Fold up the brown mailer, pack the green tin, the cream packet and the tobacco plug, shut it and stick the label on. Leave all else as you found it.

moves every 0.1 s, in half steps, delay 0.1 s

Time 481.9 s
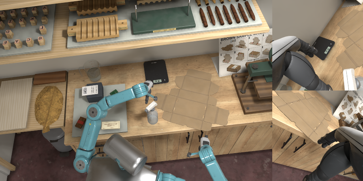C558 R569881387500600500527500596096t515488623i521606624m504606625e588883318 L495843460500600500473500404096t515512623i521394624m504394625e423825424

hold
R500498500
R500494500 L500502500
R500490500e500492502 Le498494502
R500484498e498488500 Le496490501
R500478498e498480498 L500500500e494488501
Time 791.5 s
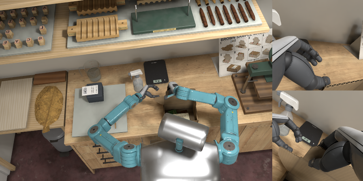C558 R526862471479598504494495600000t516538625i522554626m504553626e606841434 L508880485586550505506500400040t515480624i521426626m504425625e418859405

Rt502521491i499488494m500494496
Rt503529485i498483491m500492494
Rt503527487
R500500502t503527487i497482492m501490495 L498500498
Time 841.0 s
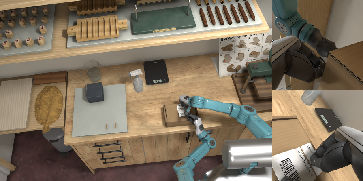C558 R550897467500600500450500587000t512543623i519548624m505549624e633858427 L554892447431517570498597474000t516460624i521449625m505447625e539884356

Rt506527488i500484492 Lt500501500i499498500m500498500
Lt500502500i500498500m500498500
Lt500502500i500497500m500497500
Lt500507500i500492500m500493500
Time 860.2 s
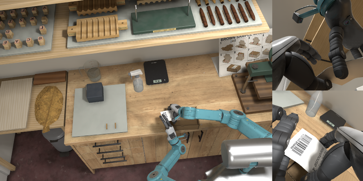C558 R530887444478597490471503596075t515502625i521592626m504592625e619858421 L515875435452488587510598519052t515488624i522420625m504421625e503879342

R511500506500484500500 L516502499
R512500509500482500500e523496515 L518500500
R514500511500480500500e527494516 L520500500500502500500
R516500512500478500500 L522500501
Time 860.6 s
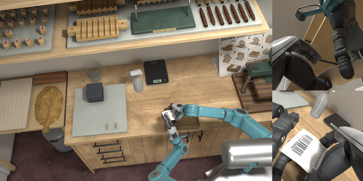C558 R532887446479597487459503591075t515502625i521592626m504592625e624858424 L519875435452488587510598518052t515488624i522420625m504421625e504880343

R518500512500476500500 L524500501
R518500512500472500500 L529500500t500500501
R519500514500468500500 L531500500
R521500515500468500500 L533500501500502500500
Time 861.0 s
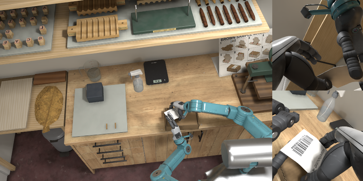C558 R537887449483597483439503579075t515502625i521592626m504592625e630857426 L526875435453488587510598518052t515488625i522420625m504421625e507882344

R519500514498466500500 L535500501
R520500512498464500500 L537500500
R520500512500462500500 L537500500500502500500t500500499e518502512
R520500510500462500500 L537500500
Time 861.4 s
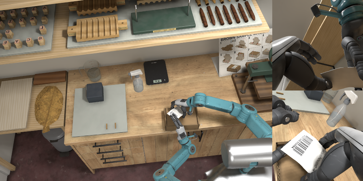C558 R541887451488597479420503560075t515502625i521592626m504592625e635856428 L534875435454488588510598518052t515488625i522420625m504421625e511883346

R520500510500462502500 L535500501
R516500510500462502500 L536502502
R517500508500464500500 L536500502500502500500
R515498505500466500500 L535498499
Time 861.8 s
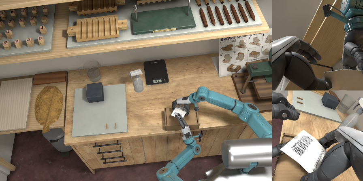C558 R545887453493597476408503539075t515502625i521592626m504592625e636854429 L540875435454488588511598518052t515488624i522420625m504421625e516884348

R514500503500468500500 L531500498
R514500503500470498500 L529500500
R512500502500474498500 L526500501500502500500
R510500502500476500500 L522500501
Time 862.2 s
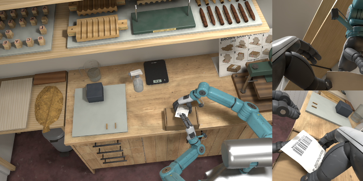C558 R548887453499597476402503518075t515502625i521592626m504592625e635852430 L547875435455488589511598518052t515488624i522420625m504421625e520885349

R508500500500480500500 L520500500e510498508
R508500500500482500500 L518500500
R508500500500484500500 L516500501
R506500499500486500500 L514502501
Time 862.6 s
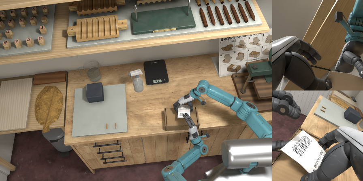C558 R550887453502597476400503505075t515502625i521592626m504592625e633851430 L550875435455488589511598518052t515488624i522420625m504421625e523885350

R504500499500486500500 L512500501
R504500499500488500500 L510500500t499499500
L506500499
hold
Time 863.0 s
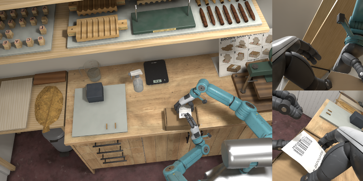C558 R551887453504597476400503497075t515502625i521592626m504592625e632851430 L553875435455488589511598518052t515487624i522420625m504421625e525885350

hold
hold
Rt500493500i500507500m500507500 L500500500t500500501
Rt500490500i500510500m500510500 Lt501501501
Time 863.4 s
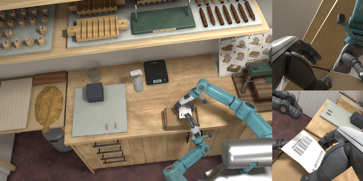C558 R551887453504597476400503497079t515500625i521594626m504593626e632850430 L553875435456488589511598518051t514487624i522420625m504421625e525885350

Rm500509500
hold
hold
Lt500500499
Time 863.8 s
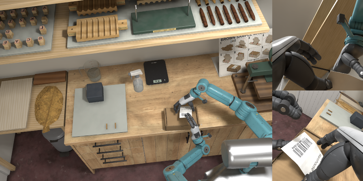C558 R551887453504597476400503497095t515492624i521602626m504602626e632850430 L553875435456488589511598518052t515488625i522420625m504421625e525885350

R500496502
R499490504
R499478506
R498466508
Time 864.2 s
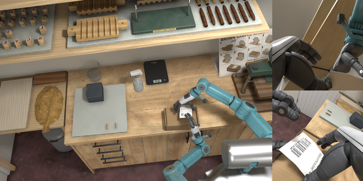C558 R551885454503597476400503497095t515492624i521602626m504602626e631849430 L553875435456488589511598518052t515488624i522420625m504421625e525885350

R498458508
R498456510 L502502500500500502500t500499500
R499466514502500500500t500506500i500497500m500495500 L504508501499498506500
R500482518508500502500t500511500i500491500m500489500 L504512501500498508500
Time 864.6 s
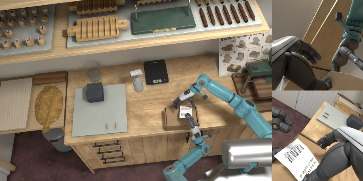C558 R550876456503597476400503497093t515493624i521601626m504601626e629844431 L553876435455488589509598518052t515488624i522420625m504421625e525886351

R503496523512500502500t500512500i500490500m500489500 L506514501500496510500
R503500525511500504500t500511500i500490500m500488500 L506516501499496512500
R502506521511500504500t500512500i500490500m500488500 L505516503498496512500
R501512513512500502500t500512500i500490500m500488500 L503516503498496512500
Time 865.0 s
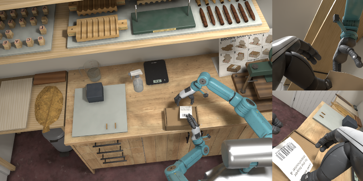C558 R551876461501599484400500497063t515508625i521587626m504586626e630844431 L554879436454484587500598518052t515487624i522420625m504421625e527886351

R502518502510500502500t500511500i500491500m500488500 L504514501498496510500
R501520496506500501500t500510500i500490500m500488500e516510501 L504510501501496506500
R499520494504500501500t500509500i500488500m500494500
R499514494504500501500t500502500i500494500m500495500 L502500500500500502500
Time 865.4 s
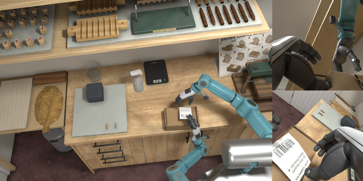C558 R551880461500599490400499497037t515521625i521574626m504572626e633846431 L555881436453482586495598518052t515487624i522420625m504421625e529886351

R501512496t500503500i500495500
R500508498502500498500t500503499i500496499m500497499 Lt500500501
Rt500502500i500498500m500499500
Rt500501500
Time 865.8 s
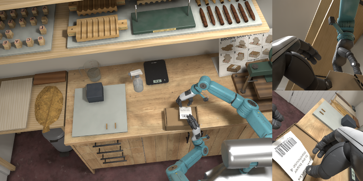C558 R551882461501600491400500497029t515524624i521568625m504569625e634847431 L555881436453482586494598517052t515488625i522420625m504421625e528886351

Ri500501500
hold
Lt500500499
hold
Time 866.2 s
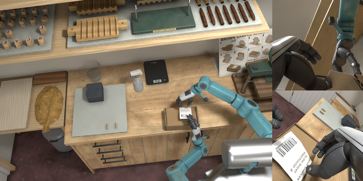C558 R551882461500600491400500497030t515524625i521569625m504569626e634847431 L555881436453482586494598517052t515487625i522420625m504421625e528886351

Lt500501499
hold
hold
hold
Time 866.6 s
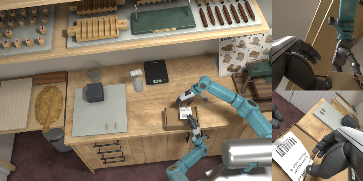C558 R551882461500600491400500497030t515524625i521569625m504569626e634847431 L555881436453482586494598517053t515488624i522420625m504421625e528886351

hold
hold
L500502500500498500500
L500502500500496500500t500499500
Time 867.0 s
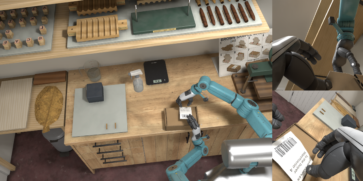C558 R551882461500600491400500497030t515524625i521569625m504569626e634847431 L555881436452482586494598517053t515488624i522420625m504421625e529886351

L502504500500492502500
L502506500499490504500
L502508500497492503500
L500510500496496501500
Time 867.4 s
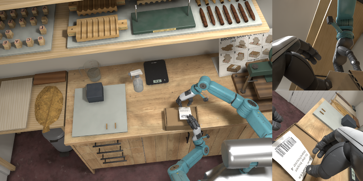C558 R551882461500600491400500497030t515524625i521569625m504569626e634847431 L555882436448482584491598516052t515488624i522420625m504421625e531886352

L500510500494498501500t500500501
L500508500492500500500
R500502498 L500506500488500499500e484500497
R500504498 L500506502484500499500t500499500
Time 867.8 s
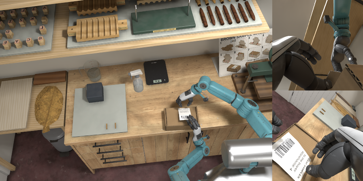C558 R551882460500600491400500497030t515524625i521569625m504569626e634847431 L555884436447488584491599508052t515488625i522420625m504421625e530887351

R500508498502500500500 L500506502480500500500
R500512498504500501500 L500506502480500500500
R501516496504500501500 L502506502480500500500
R501516496 L501506504478500499500
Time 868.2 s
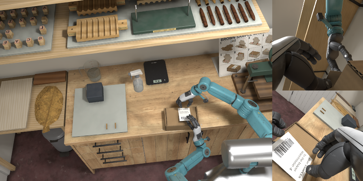C558 R551884460500600493400500497030t515524625i521569625m504569626e635849431 L555886437447500585491599495051t515487625i522420625m504421625e526887348

R499516496504500501500 L501504506473500500500
R499516496 L499504506473500500500t500501500
R501516496504500499500 L499504506476500499500
R501516496 L499504506480500500500e486496499
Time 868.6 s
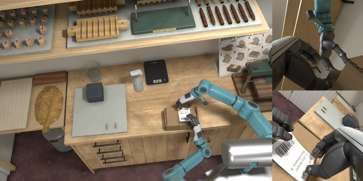C558 R551888459500600496400500497030t515524625i521569625m504569626e636851431 L555887438447517583492596474052t515487625i522420625m504421625e523888346

R501516496504500501500 L501504504486500499500
R500514498 L501502504492500500500
R500510498502498500500
R500506498 L500500500498500500500
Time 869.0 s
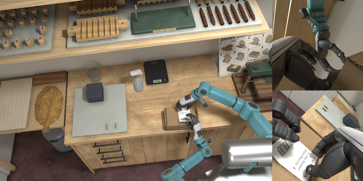C558 R551890459500600498400500497030t515524625i521569625m504569626e637853430 L555888439447522582491595469052t515488625i522420625m504421625e521887346

hold
hold
hold
R500504500
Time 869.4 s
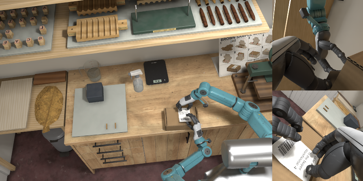C558 R551891459500600498400500496030t515524625i521569625m504569626e637853430 L555888438447522582492595469052t515488625i522420625m504421625e521887346

R500510500
R498520500
R498528500
R498526500
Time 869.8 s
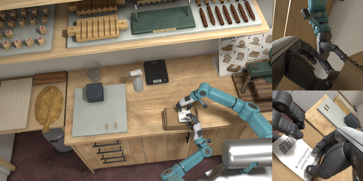C558 R551895459500600498400500496030t515524625i521569625m504569626e637855429 L555888438447522582492595469052t515488625i522420625m504421625e521887346

R500518500
R500512502
R502514502
R502516500m500501500
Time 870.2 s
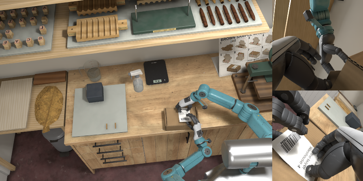C558 R550896459499600498400499496030t515524625i521569625m504568625e636855429 L555888438447522582492595469052t515488625i522420625m504421625e521887346

R502518500
Rm500502500 Lt500500499
hold
hold
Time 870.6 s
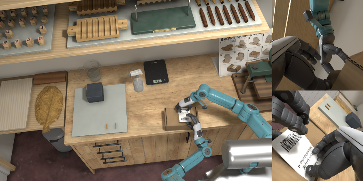C558 R550896459500600498400500496030t515524624i521569625m504569625e636855429 L555888438447522582492595469052t515488624i522420625m504421625e521887346

Rm499502501
Lt500499500
Rt499501500
Lt500498500
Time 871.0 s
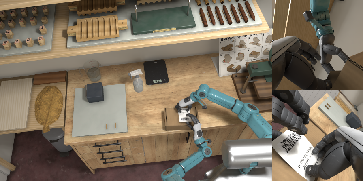C558 R550896459500600498400500496030t515524624i521569625m504569625e636855429 L555888438447522582492595469052t515487624i522420625m504421625e521887346

hold
Rm500502502
hold
hold
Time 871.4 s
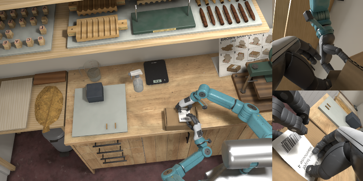C558 R550896458499600499400499496030t515524624i521569625m504569625e636855429 L555888438447522582492595469051t515486624i522420625m504421625e521887346

hold
Rm501503502 L500500502496500499500
L499500504492500500500
L497500505485500501500
Rt499502500 L499500506480500500500
